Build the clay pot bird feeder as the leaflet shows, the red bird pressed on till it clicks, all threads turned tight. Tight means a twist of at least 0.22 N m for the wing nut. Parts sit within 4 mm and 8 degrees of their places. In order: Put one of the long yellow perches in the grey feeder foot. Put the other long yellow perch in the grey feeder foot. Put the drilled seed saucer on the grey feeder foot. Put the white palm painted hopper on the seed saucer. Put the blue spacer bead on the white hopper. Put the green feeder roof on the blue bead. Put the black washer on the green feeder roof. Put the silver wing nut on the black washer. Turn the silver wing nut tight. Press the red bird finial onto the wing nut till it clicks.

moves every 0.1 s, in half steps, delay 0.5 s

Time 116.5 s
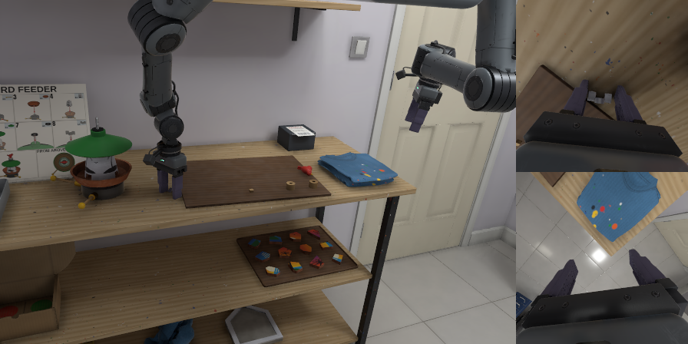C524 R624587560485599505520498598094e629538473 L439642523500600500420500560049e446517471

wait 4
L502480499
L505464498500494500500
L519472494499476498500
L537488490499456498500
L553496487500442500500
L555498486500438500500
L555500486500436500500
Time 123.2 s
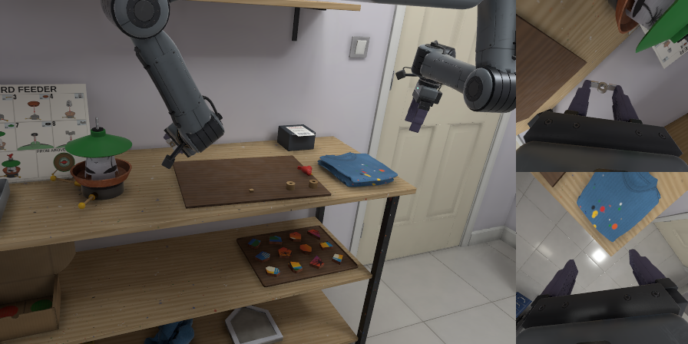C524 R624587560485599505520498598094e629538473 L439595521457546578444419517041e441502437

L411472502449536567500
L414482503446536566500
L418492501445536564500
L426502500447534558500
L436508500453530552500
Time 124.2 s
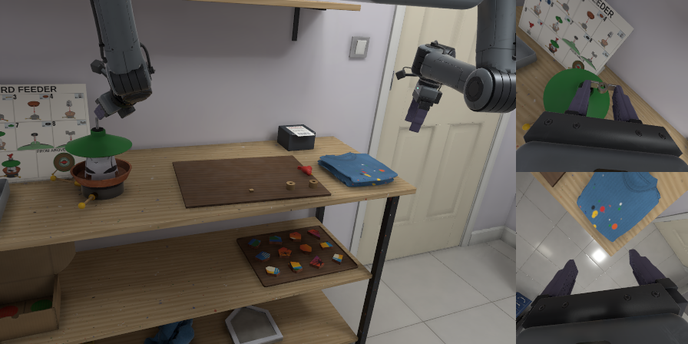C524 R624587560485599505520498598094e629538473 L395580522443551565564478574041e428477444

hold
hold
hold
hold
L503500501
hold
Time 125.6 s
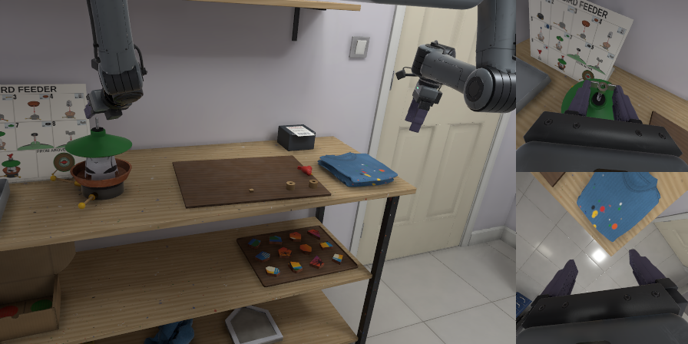C524 R624587560485599505520498598094e629538473 L390581523441551563573500568041e428478444

L500528500
L502520499
L500512500
hold
hold
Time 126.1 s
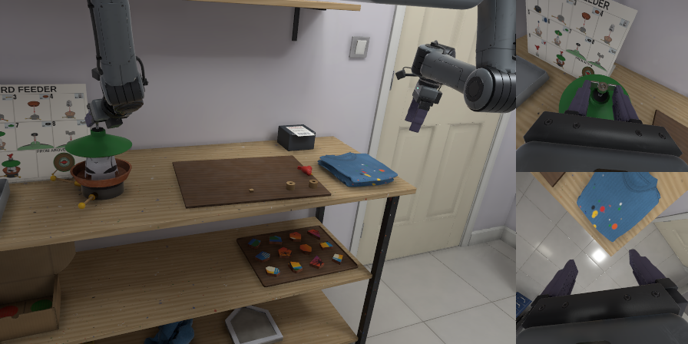C524 R624587560485599505520498598094e629538473 L389588523441551563573500568041e430484444

L500500500
hold
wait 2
L500500500500500500512
hold
hold
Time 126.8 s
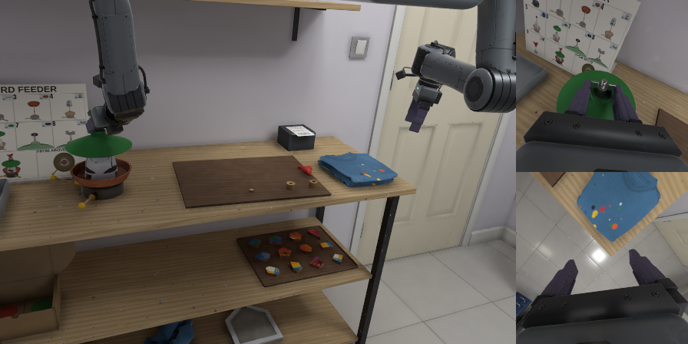C524 R624587560485599505520498598094e629538473 L390592523441551563573500568041e431489445

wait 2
L498500501497500497500
L498502501490500491500
L496500502485500485500
L499500503480500480500
L499498503477500477500
L501498502474500476500
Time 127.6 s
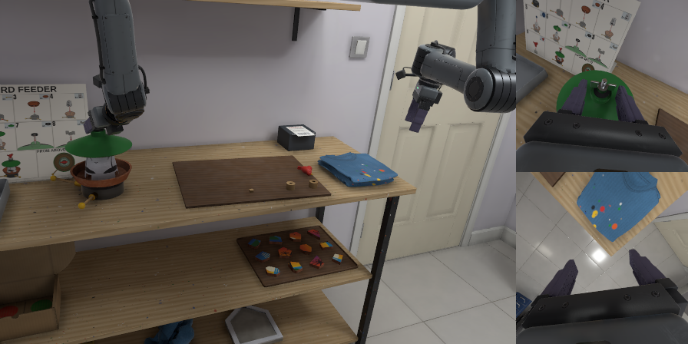C524 R624587560485599505520498598094e629538473 L390592523441552562573500568053e431489445

L498498501473500475500
L500498500473500475500
L499498498472500475500
L499498498472500475500
L500500500473500475500
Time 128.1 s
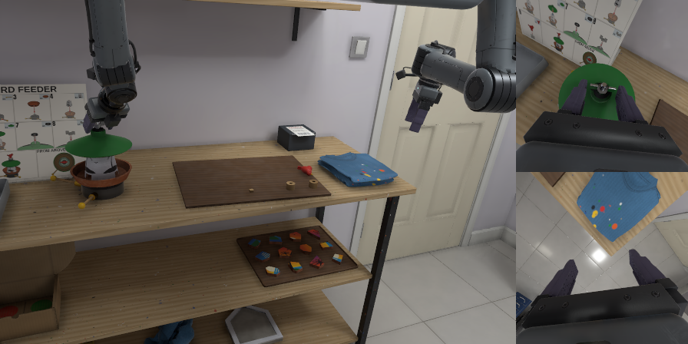C524 R624587560485599505520498598094e629538473 L389592523451570552573500568053e428479446

L502502499473500475500
L502502499473500475500
L501500497472500475500
L501500497474500476500
L504500498475500478500
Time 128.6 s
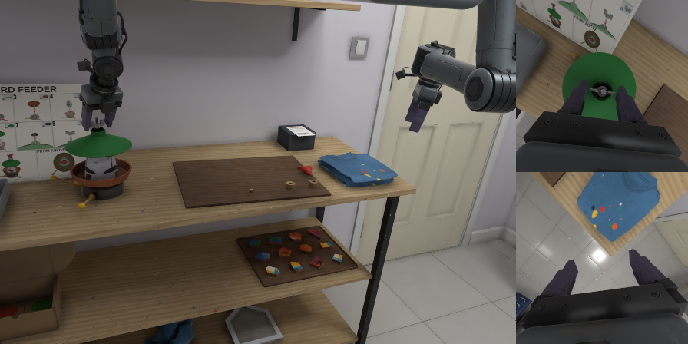C524 R624587560485599505520498598094e629538473 L389591523470590532573500568053e426475449

L504500498479500483500
L502498499485500487500
L501500497492500492500
hold
hold
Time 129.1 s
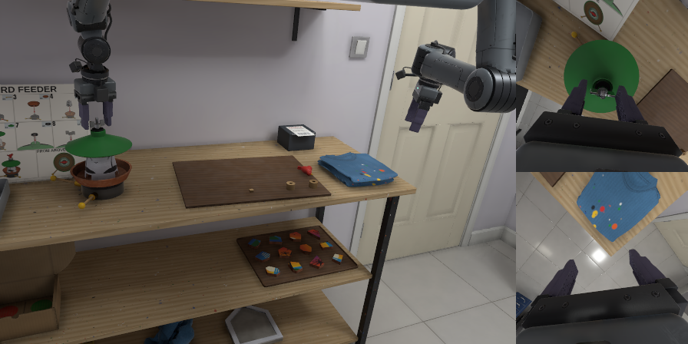C524 R624587560485599505520498598094e629538473 L389591523492599509573500568053e427485459

hold
L500500500500500500460
L499500498500500500460
L499500498500500500460
hold
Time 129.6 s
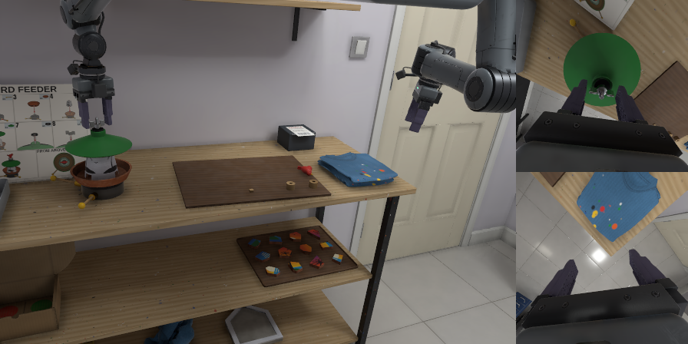C524 R624587560485599505520498598094e629538473 L389591523500600500573500568053e428490470

L501500502500500500460
L498500501500500500490
L498500501500500500490
L498500501500500500490
hold
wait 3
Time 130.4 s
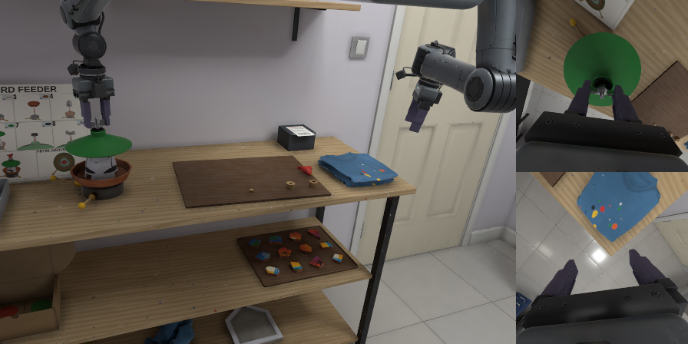C524 R624587560485599505520498598094e629538473 L389591523500600500573500568041e428490470

L498500501500546500500
L498500501500594500500
L498500501500610500500
L498500501500610500500
L498500501500612500500
L498500501500608500500
L498500501500588500500
L498500501500570500500
L498500501500560500500
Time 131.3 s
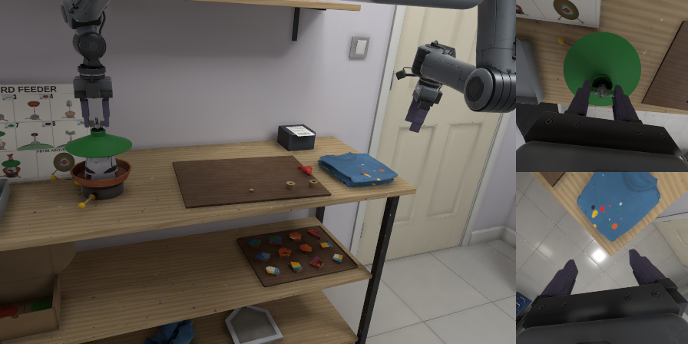C524 R624587560485599505520498598094e629538473 L389591523500600500598500520041e428488470

L498500501500552500512e496486506
L498500501500530500500
L498500501500510500500
hold
hold
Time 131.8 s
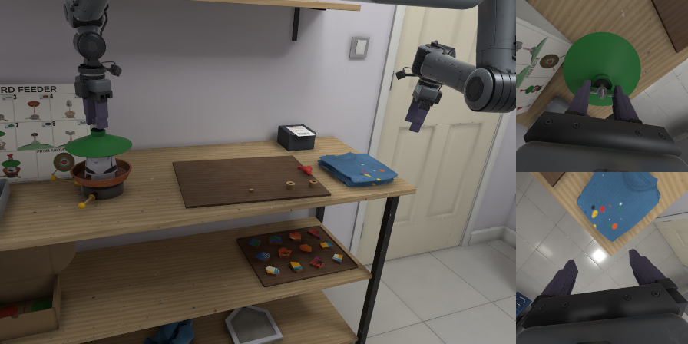C524 R624587560485599505520498598094e629538473 L389591523500600500578500438041e427486471

hold
L520492515
L534484528
L521488537
L496496530500498500500
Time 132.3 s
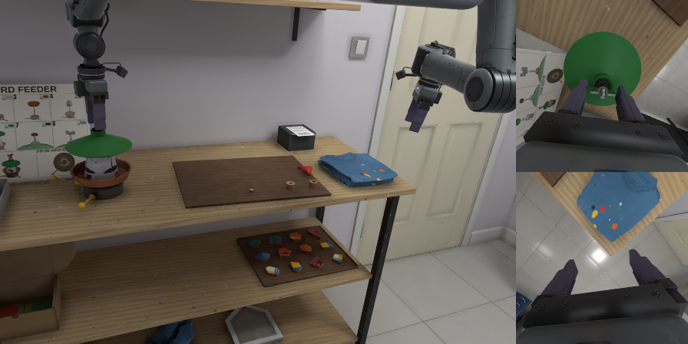C524 R624587560485599505520498598094e629538473 L389591523500600500561500421053e426484472

L477500497500486500500
L464502457500474500500
L450500446500468500500
L439500457498468501500
L442500488500468500500
